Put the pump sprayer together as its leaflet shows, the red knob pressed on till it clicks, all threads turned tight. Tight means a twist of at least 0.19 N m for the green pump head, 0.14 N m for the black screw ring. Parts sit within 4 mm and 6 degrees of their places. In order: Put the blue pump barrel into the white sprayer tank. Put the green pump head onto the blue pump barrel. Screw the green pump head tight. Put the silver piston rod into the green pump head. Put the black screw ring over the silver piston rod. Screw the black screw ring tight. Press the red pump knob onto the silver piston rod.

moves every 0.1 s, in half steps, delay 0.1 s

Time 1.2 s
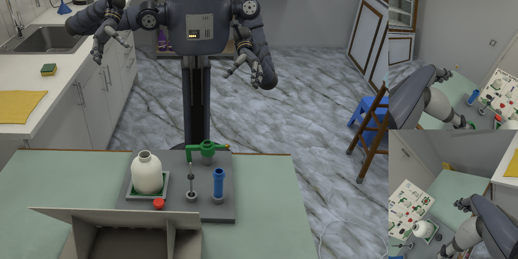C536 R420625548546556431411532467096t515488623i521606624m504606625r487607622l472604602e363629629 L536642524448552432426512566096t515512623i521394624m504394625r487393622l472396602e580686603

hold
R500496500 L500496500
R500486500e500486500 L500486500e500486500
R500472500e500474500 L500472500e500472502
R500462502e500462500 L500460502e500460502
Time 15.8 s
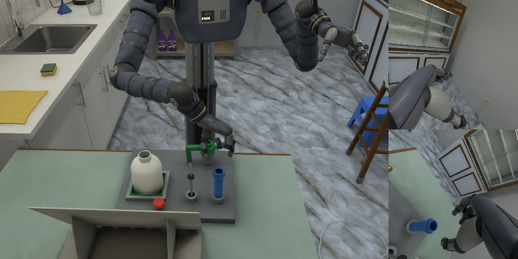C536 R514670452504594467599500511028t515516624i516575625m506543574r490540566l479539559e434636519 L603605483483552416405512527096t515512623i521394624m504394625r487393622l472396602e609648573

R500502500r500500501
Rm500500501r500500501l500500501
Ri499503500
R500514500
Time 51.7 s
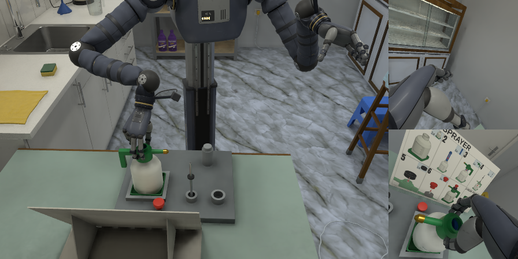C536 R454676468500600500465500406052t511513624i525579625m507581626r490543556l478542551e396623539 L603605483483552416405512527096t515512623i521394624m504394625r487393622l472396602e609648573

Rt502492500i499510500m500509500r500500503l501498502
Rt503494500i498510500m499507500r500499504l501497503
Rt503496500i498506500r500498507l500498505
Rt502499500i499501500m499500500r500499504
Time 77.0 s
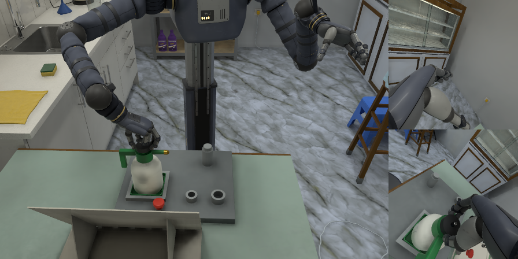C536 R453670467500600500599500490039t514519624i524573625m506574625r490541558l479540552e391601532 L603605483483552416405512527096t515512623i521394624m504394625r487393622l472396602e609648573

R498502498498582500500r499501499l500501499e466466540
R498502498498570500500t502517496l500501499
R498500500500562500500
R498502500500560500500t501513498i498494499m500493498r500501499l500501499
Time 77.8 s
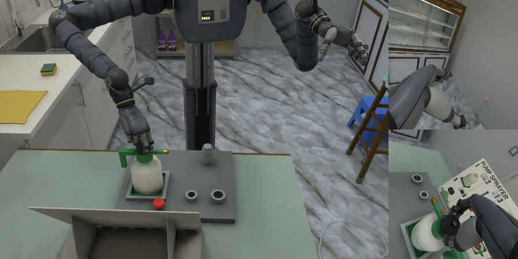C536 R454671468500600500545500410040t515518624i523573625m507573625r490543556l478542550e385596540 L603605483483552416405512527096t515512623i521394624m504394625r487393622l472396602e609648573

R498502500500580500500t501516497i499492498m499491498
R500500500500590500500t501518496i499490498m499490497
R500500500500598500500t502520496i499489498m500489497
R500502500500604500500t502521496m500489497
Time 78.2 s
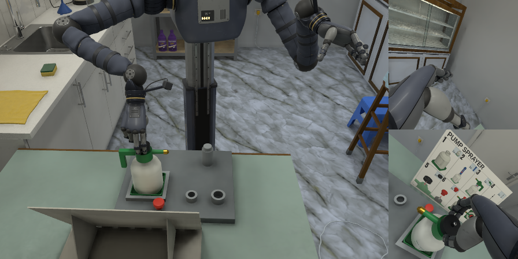C536 R453671468501600500481500402039t515519624i524573625m506573625r490543556l478542550e390603534 L603605483483552416405512527096t515512623i521394624m504394625r487393622l472396602e609648573

R500502500500608502500
R502500500500598502500t501515497i499493498m500492498
R502500502502558502500t500505500i500498500m500498500
Rt500499500i500501500m500501500
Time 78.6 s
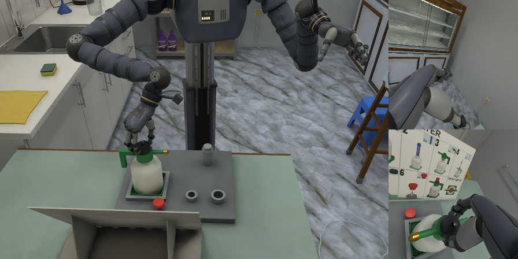C536 R454671467500600500426500433040t514518624i524573625m507574626r490543556l478542550e402612524 L603605483483552416405512527096t515512623i521394624m504394625r487393622l472396602e609648573

Rt500498500i500503500m500502500
Rt501497500i500504500m500503500
Rt500496500i500505500m500505500
Rt500495500i500506500m500506500r500499502l500499501
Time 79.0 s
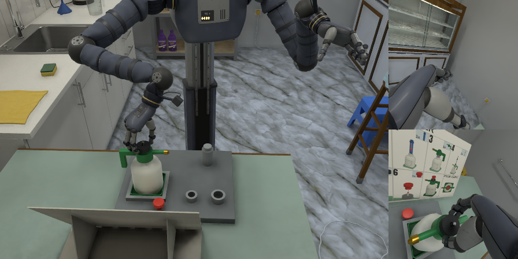C536 R453671468500600500425500434048t515515625i524577625m507577626r490543556l478542550e402613524 L603605483483552416405512527096t515512623i521394624m504394625r487393622l472396602e609648573

Rt500497500r500498506l501498505
Rr500498504l500498504
R500500500500472500500r500498506l501499506
R500500498500428500500r500499505
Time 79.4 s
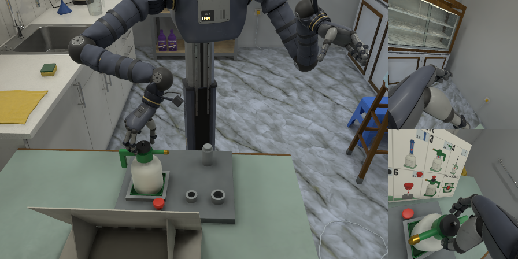C536 R454671467500600500431500428055t515512625i524582625m507582626r490541561l478539555e401612525 L603605483483552416405512527096t515512623i521394624m504394625r487393622l472396602e609648573

R498498500500402500500l501500504
R498498502500394498500l500500502e437444557
R498498502500396498500r500500501
R500498500500402498500r500500501
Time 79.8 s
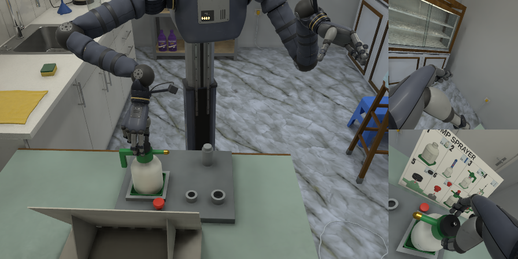C536 R453671468499600501507501400055t515512625i524582625m507582626r490540565l478539559e389602536 L602605483483552416405512527096t515512623i521394624m504394625r487393622l472396602e609648573

R502500500500412498500
R500498498500426498500e485470516
R500496498498436498500
R500498498498440498500
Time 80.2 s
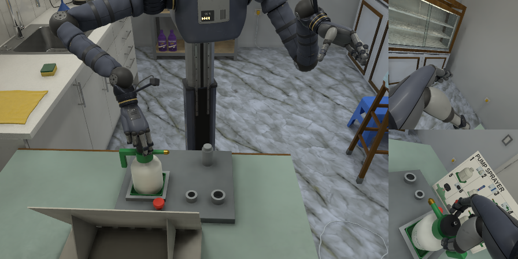C536 R454671467499600500558501419055t515512625i524582625m507582626r490540566l478539559e385596540 L603605483483552416405512527096t515512623i521394624m504394625r487393622l472396602e609648573

R500500500500440498500
R500498498500440500500
R500498498500440500500
R502500500500438500500
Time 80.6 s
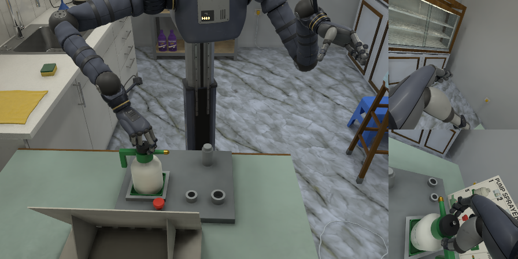C536 R453670467499600500585501447055t515512625i524582625m507582626r490540566l478539559e387596537 L603605483483552416405512527096t515512623i521394624m504394625r487393622l472396602e609648573

R502500502500426500500
R502500502502412500500
R500500500502402500500
R502500500500396500500
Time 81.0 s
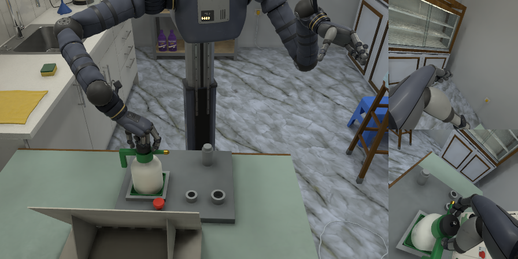C536 R453671467500600500599500516055t515512625i524582625m507582626r490540566l478539559e394601529 L603605483483552416405512527096t515512623i521394624m504394625r487393622l472396602e609648573

R502498500500394500500
R500498500500394500500t500502500i500498500m500498500
R500500500500424502500t500510500i500490500m500489500e557502451
R500500500500466502500t500504500i500498500m500497499
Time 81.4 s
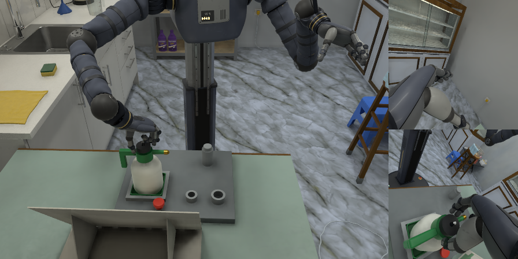C536 R454670467501600500570500572044t515517625i524576626m507576626r490540566l478539559e407605516 L603605483483552416405512527096t515512623i521394624m504394625r487393622l472396602e609648573

R498500500t500501500i500499500m500498500
R497502503500500502500t500501500i500498500m500498500
Rt501512498i499492499m499492499r500500499l501500499
R500500500t502522496i499488498m499488497r500500497l501500497
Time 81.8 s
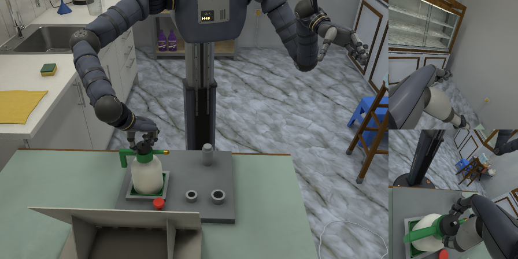C536 R454671467500600500569500572042t515518625i524575625m506575626r490540566l479539559e408605515 L602605483483552416405512527096t515512623i521394624m504394625r487393622l472396602e609648573

Rt502526493i499487497m499486495
Rm500487496r500500497
Rt502525494i498486498m500486496r500500497l500500498
Rt502524494l500500498
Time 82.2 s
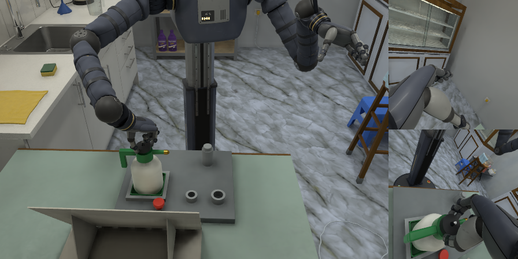C536 R454671467500600500569500572039t515520624i524574625m506573625r490540562l479539556e408605515 L603605483483552416405512527096t515512623i521394624m504394625r487393622l472396602e609648573

R500498500500532500500t502523494i498487497m500487496r500500497l500501498
R500500500500576500500t502521495i499489497m500489496r500501497l501501498
R498500500500600500500t501519496i499490498m500490497l500501498
R498500500498606500500t501518497i499492499m500491498r500501497l500501498e429478569
